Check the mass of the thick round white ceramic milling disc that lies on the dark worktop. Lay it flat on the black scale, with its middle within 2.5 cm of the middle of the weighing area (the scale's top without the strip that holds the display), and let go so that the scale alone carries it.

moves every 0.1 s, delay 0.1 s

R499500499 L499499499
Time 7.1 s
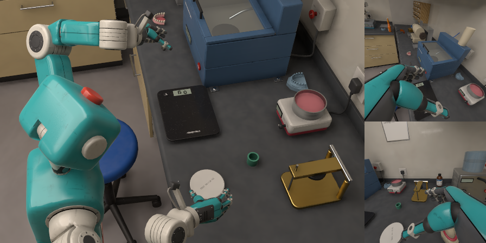C550 R517696369507554584600494495064t510492581i514569582m503570583r492570580l481569568e489720307 L493663454584554506520480404063t510508581i514431582m503430583r492430580l481431568e423662451

Lt505498501i500498499m500499500
Lt524483500i501494497m500494499r500498499
Lt538462491i502484491m500485497r499491497l498497498
Lt534445478i503479486m500478492r498481490l496494496
Lt509440468i503481485m500476487r497481489l493489491
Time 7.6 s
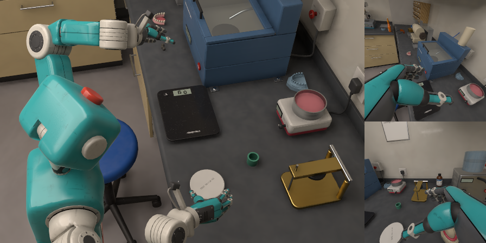C550 R517697369507554584600494495064t510492581i514569582m503570583r492570580l481569568e489720307 L493663454584554506520480404060t532494582i515424579m503424582r492427579l481431567e423662451

Lt490455473m500486491r498484488l494490490
Lt487476485i501497497m500492493r499494495l496495495
Lt495493495i500503502l499498498
Lt498499499i499514509m500506504r500504503l499499498
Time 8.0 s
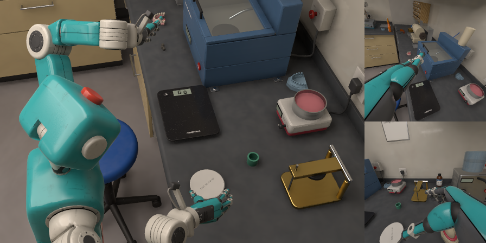C550 R517697369507554584600494495064t510492581i514569582m503570583r492570580l481569568e489720307 L493663454584554506520480404021t541434550i518406565m502402571r489407567l475421559e423662451

Lt501502502i498529508m501523510r501515508l501506504
Lt501503503i498534501m501537506r502530507l503519507
Lt503503502i499527495m501535499r502533502l504529503
Lr501525496l503526497
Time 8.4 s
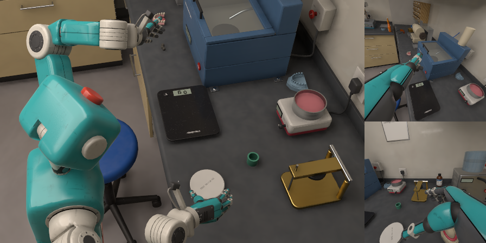C550 R517697369507554584600494495064t510492581i514569582m503570583r492570580l481569568e489720307 L493663454584554506520480404000t541435551i516434575m503422579r490422575l475427565e423662451

Li500504498
Lt500501501m500503498r500505497
Lr500502498l501503498
L498500500
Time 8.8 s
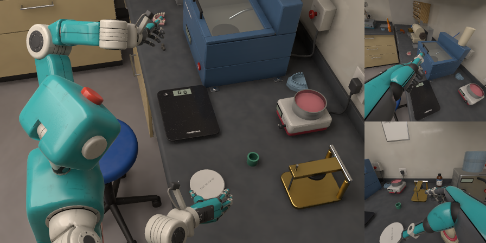C550 R517697369507554584600494495064t510492581i514569582m503570583r492570580l481569568e489720307 L493663454584554506520480404000t543437552i515447569m504444574r491447571l478453562e423662451

L499502502501501500500
L501506507502502501500
L502511511502504502500
L504516515503506503500
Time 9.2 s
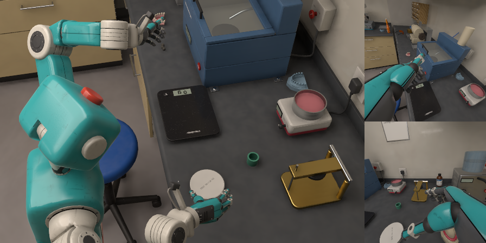C550 R517697369507554584600494495064t510492581i514569582m503570583r492570580l481569568e489720307 L494664456583555505518482403000t542437553i515447569m504444573r491448570l479455560e423663452

L505521518505507504500
L508526518506509504500
L510533516507511505500e508536517
L513538513509513506500e511542516
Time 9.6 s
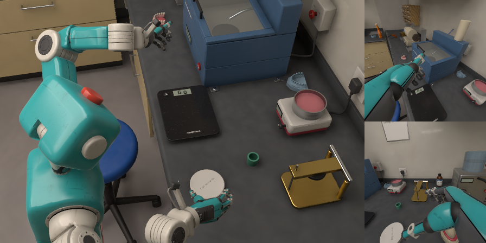C550 R517696369507554584600494495064t510492581i514569582m503570583r492570580l481569568e489720307 L497675464580560499507489401000t542437553i515447569m504444573r491448570l479455560e424673458

R499499499 L516543507511515506500
L519546500512518506500
L521547492513520506500e517550503
L522548486513521507500e518553498
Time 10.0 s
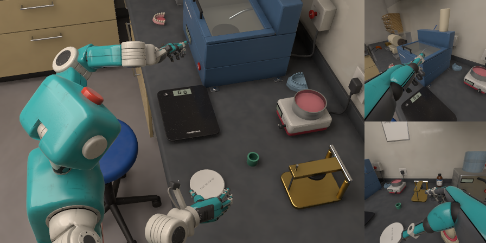C550 R517696369507554584600494495064t510492581i514569582m503570583r492570580l481569568e490720307 L505694466573567491483505402000t542437553i515447569m504444573r491448570l479455560e429692464

L522548480514522508500e522553491
L522548476515523510500e524552485
L523547472516524511500e526549479
L523546468516525512500e526544474
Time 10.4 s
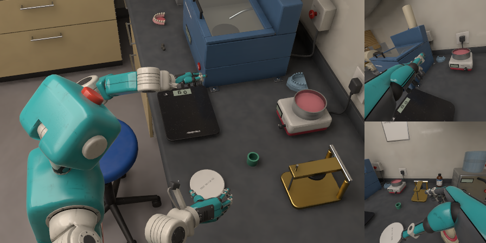C550 R517696369507554584600494495064t510492581i514569582m503570583r492570580l481569568e489720307 L515715457559579484451520415000t542437553i515447569m504444573r491448570l479455560e437714460

L522542463517525511500e526539469
L520537458517526509500e525534466
L519531455517526508500e524529464
L517525454516524506500e522523464
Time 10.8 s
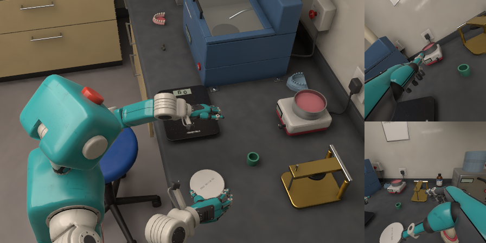C550 R517696369507554584600494495064t510492581i514569582m503570583r492570580l481569568e489720307 L524733441541590486420528446000t542437553i515447569m504444573r491448570l479455560e448731448

L514519454515523504500e519517465
L511513457514521502500e516513468
L509508462513518501500e514509472
L507505469511515500500e512506476
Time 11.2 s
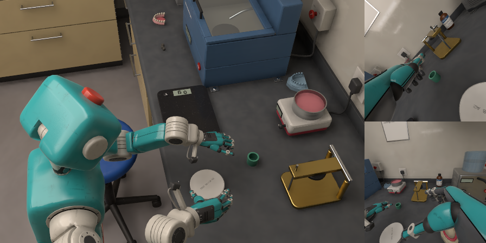C550 R517696369507554584600494495064t510492581i514569582m503570583r492570580l481569568e489720307 L529740425533594493408531477000t542437553i515447569m504444573r491448570l479455560e455739433

L505502476508512499500e509503482
L503501483505508499500e506501488
L500500491503504500500e504500493
hold
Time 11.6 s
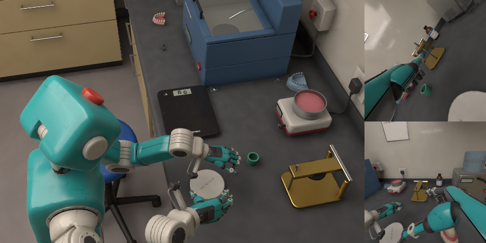C550 R517696369507554584600494495064t510492581i514569582m503570583r492570580l481569568e489720307 L532741413533594500406533499000t542437553i515447569m504444573r491448570l479455560e459741425

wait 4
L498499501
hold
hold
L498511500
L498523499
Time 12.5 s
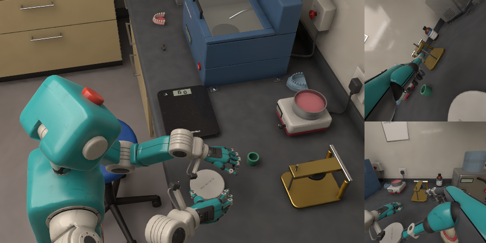C550 R517696369507554584600494495064t510492581i514569582m503570583r492570580l481569568e489720307 L532741413533594500406533500000t542437553i515447569m504444573r491448570l479455560e459741425

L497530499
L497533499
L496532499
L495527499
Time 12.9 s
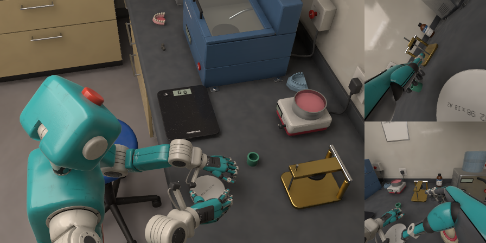C550 R517696369507554584600494495064t510492581i514569582m503570583r492570580l481569568e489720307 L531753413533594500406533500000t542437553i515447569m504444573r491448570l479455560e453744423

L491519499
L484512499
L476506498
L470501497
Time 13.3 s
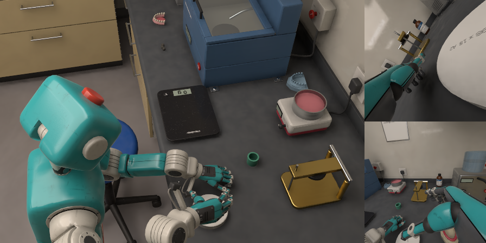C550 R517696369507554584600494495064t510492581i514569582m503570583r492570580l481569568e489720307 L528762412533594500406533500000t542437553i515447569m504444573r491448570l479455560e447746422

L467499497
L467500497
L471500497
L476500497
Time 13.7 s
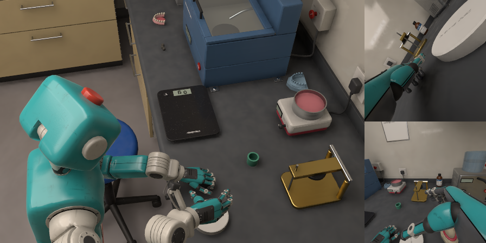C550 R517696369507554584600494495064t510492581i514569582m503570583r492570580l481569568e489720307 L515763411533594500406533500000t542437553i515447569m504444573r491448570l479455560e435748423

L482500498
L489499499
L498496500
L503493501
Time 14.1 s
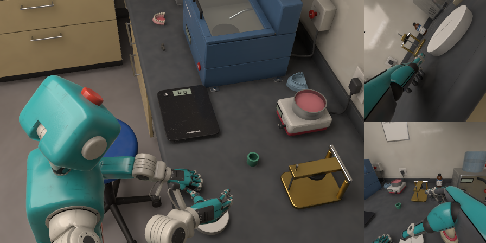C550 R517696369507554584600494495064t510492581i514569582m503570583r492570580l481569568e489720307 L507763410533594500406533500000t542437553i515447569m504444573r491448570l479455560e428748423

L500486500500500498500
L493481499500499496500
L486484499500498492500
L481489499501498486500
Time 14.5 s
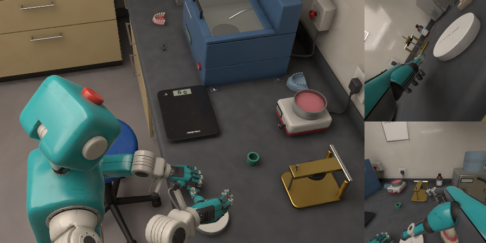C550 R517696369507554584600494495064t510492581i514569582m503570583r492570580l481569568e489720307 L507757410536593501407536499000t542437553i515447569m504444573r491448570l479455560e428748423

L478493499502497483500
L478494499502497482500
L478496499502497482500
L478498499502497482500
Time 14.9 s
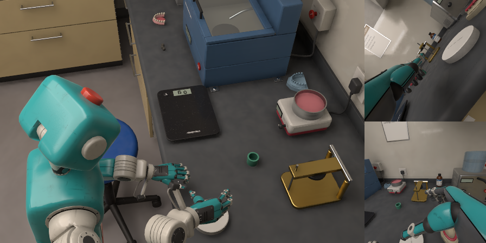C550 R516696369507554584600494495064t510492581i514569582m503570583r492570580l481569568e489720307 L499753410556583504417556496000t542437553i515447569m504444573r491448570l479455560e413745418

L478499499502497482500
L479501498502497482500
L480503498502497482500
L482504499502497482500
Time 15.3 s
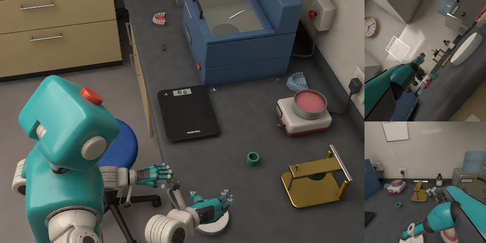C550 R517696369507554584600494495064t510492581i514569582m503570583r492570580l481569568e489720307 L492753409573568508432573495000t542437553i515447569m504444573r491448570l479455560e400738404

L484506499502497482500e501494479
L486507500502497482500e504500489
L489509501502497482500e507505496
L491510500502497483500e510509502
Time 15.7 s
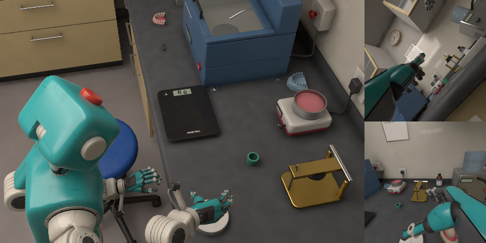C550 R517696368507554584600494495064t510492581i514569582m503570583r492570580l481569568e489720307 L485754409587547514453588495000t542437553i515447569m504444573r491448570l479455560e399734394

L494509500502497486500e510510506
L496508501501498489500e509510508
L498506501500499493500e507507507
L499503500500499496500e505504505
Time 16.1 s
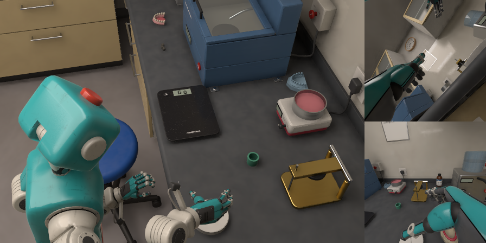C550 R517696368507554584600494495064t510492581i514569582m503570583r492570580l481569568e489720307 L482758409595524519476597496000t542437553i515447569m504444573r491448570l479455560e403738395

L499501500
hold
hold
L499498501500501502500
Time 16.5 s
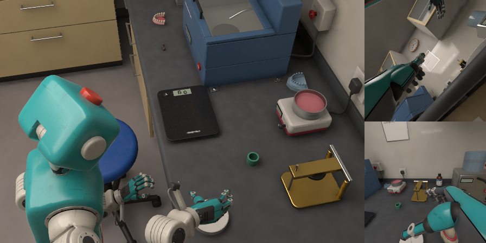C550 R517696368507554584600494495064t510492581i514569582m503570583r492570580l481569568e489720307 L482759409596521520480598495000t542437553i515447569m504444573r491448570l479455560e404739397

L500496501500503505500e493497507
L501494500500504509500e489495512
L503492499500505512500e487494514
L507489497500506514500e489494515
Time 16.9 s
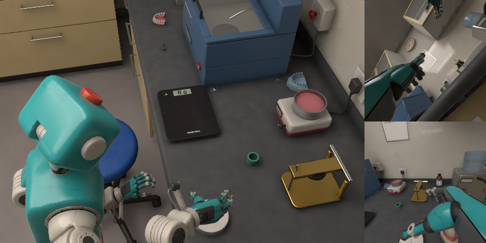C550 R517696368507554584600494495064t510492581i514569582m503570583r492570580l481569568e489720307 L482758409595528517472596496000t542437553i515447569m504444573r491448570l479455560e402738399

L512488495501507516500
L518488492501507517500
L523488490500507517500
L528489487500507518500
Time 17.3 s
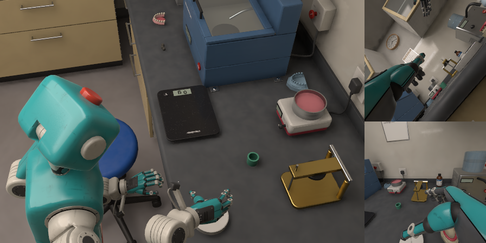C550 R517696369507554584600494495064t510492581i514569582m503570583r492570580l481569568e489720307 L488754406587549508451587501000t542437553i515447569m504444573r491448570l479455560e399736404

L532491485500507518500
L536493484500507518500
L539495482500508518500e553524508
L541496481500508517500e563519514
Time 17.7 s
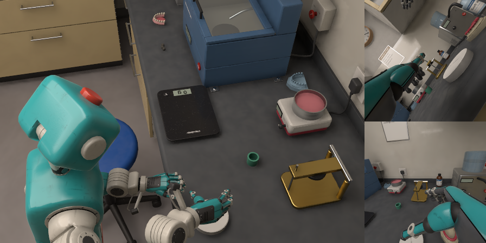C550 R517696369507554584600494495064t510492581i514569582m503570583r492570580l481569568e489720307 L499751401574567501433574506000t542437553i515447569m504444573r491448570l479455560e411744406

L542499481500507517500e568511518
L542502480500507518500e570501519
L541505481500507517500e568492518
L535506484500506515500e557487513
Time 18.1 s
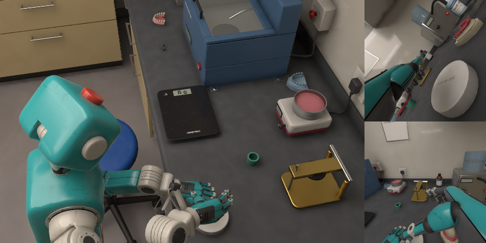C550 R517696369507554584600494495064t510492581i514569582m503570583r492570580l481569568e489720307 L519751391552585494416552516000t542437553i515447569m504444573r491448570l479455560e439749412

L527507488500505512500e543485508
L517505492500504508500e528488505
L509503496500502505500e517492504
hold
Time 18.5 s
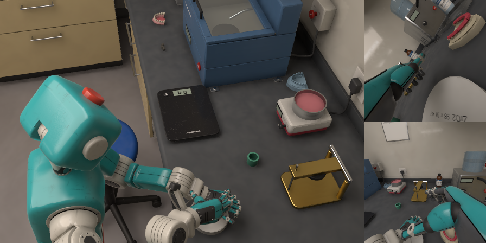C550 R517696368507554584600494495064t510492581i514569582m503570583r492570580l481569568e489720307 L531754385535593491410536523000t542437553i515447569m504444573r491448570l479455560e457744416

hold
hold
L498510501e499500504
L496519502e495501505
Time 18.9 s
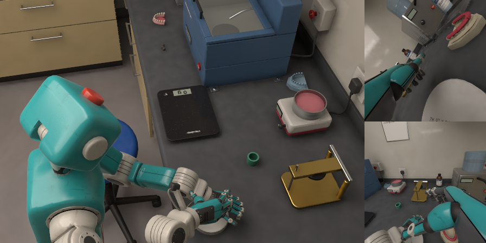C550 R517696368507554584600494495064t510492581i514569582m503570583r492570580l481569568e489720307 L532754385533594491409534524000t542437553i515447569m504444573r491448570l479455560e459743416

L492520502
L487515502
L481508503501500500500
L475502504
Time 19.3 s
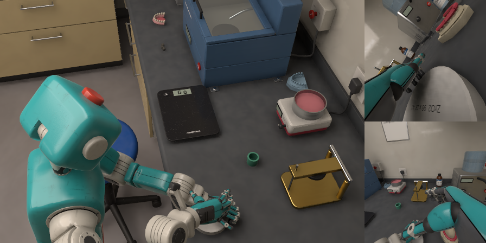C550 R517696368507554584600494495064t510492581i514569582m503570583r492570580l481569568e489720307 L530761385533594491409534524000t542437553i515447569m504444573r491448570l479455560e455745418

L470500505
L468500505
L471500505i500502499
L477500504
